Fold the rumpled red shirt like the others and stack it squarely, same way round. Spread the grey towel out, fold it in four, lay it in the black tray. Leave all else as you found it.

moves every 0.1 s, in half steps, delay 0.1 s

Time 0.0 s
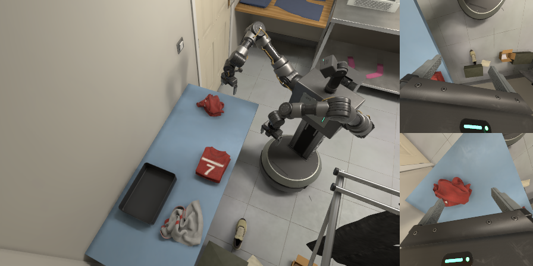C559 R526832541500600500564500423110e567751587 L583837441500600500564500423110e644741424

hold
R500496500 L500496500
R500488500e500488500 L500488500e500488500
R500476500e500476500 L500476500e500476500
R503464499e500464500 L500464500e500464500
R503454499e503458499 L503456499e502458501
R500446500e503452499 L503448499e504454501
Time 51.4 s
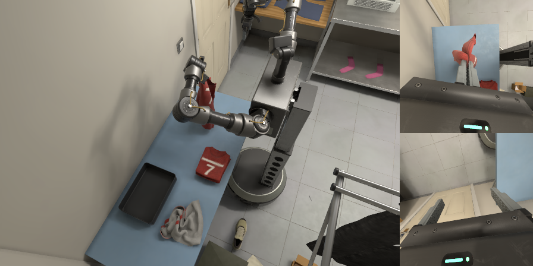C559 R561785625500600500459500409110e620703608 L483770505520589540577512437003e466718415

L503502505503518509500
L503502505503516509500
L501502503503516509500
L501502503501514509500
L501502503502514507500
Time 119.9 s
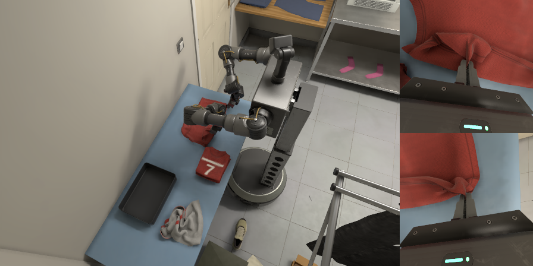C559 R527885541472595513540499592002e525787582 L494886486472595512541500591003e466785454

hold
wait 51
R503498499501496498500 L503494499501500498500
R504494499501492496500 L505490497
R506492500501488496500 L508484496499498497500
R508490501502486494500 L508482496497498495500
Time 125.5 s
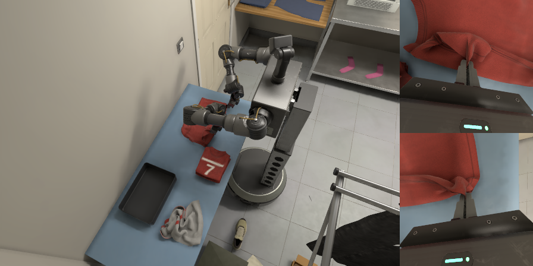C559 R528884541473595513537498593002e525787582 L494884485473595513541500591003e466785454

R510490501500482494500 L508478496497500495500
R510488501501480492500 L510476495497500495500
R512488502503478491500 L513472494497500495500
R512488502503476491500 L513470494497500495500
R512488502501476490500 L513470494498500493500
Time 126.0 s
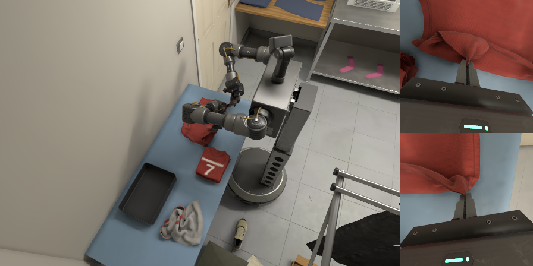C559 R530881542477597510521495598002e526784585 L497878484477597510541500591003e465780455

R509486503501474490500 L515468492496500492500
R511486506504474489500 L516468490496500492500e498464506
R511486506504474487500e498474506 L515468492496500492500e496468505
R509486505504474487500e497474503 L516468490496500492500e496472501
R507486504503474486500e501478504 L516468490496500492500e497470497
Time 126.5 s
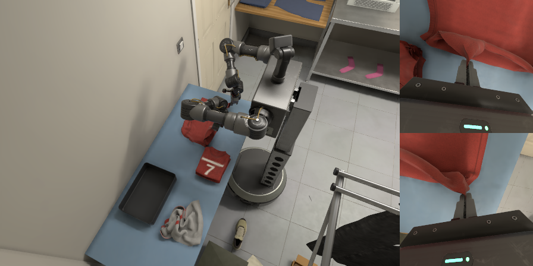C559 R533878543485599508498491600002e527779588 L500870482483598508541500591003e464772455

R509488505502476488500e503482505 L515470488496500492500
R507488504504478489500 L516472490498500493500
R507490504504478489500 L516474490497500495500
R505490504504480489500 L514476490497500495500
R504490506503482491500 L511478491497500495500
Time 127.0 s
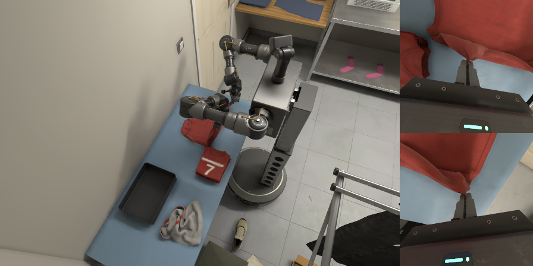C559 R535875544494599509477490597002e526774589 L504863480488599506541500591003e463766454

R503492505503484492500 L511482493497500495500
R503494503500486494500 L510484495497498495500
R504496501500490494500 L508488496
R502498501501494496500
L503498499
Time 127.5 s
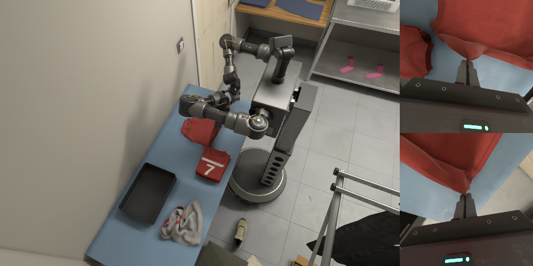C559 R536873545499600510465491593002e526772589 L507859478492600504540500592003e463762454

hold
hold
hold
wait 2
R497498501500496500500 L496500501499500497500
R495498503499490497500 L491500501497502495500
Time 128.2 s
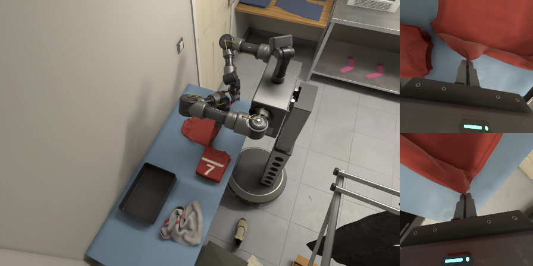C559 R536873545499599510464490593002e526772589 L507859478492600504540500592003e463762454

R492498504500486494500 L488500504497502495500
R492500504501482492500 L488500504498500493500
R490500505501480492500 L484500505498500493500
R490498505499478491500 L482500504497500491500
R488498504499476489500 L481500506495500490500
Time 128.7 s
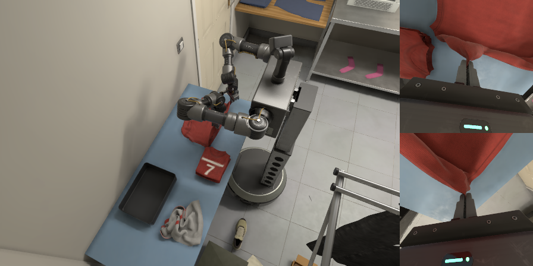C559 R534873546503599510451493587002e526771589 L503859479498600502541499591003e461762448

R487498506499474489500 L481500506495500490500
R485500506500472487500 L479500508495500490500
R485500506500470487500 L477500507496500488500
R485498508501468485500 L476502509494500487500
R485498508501468485500 L475502506494500487500
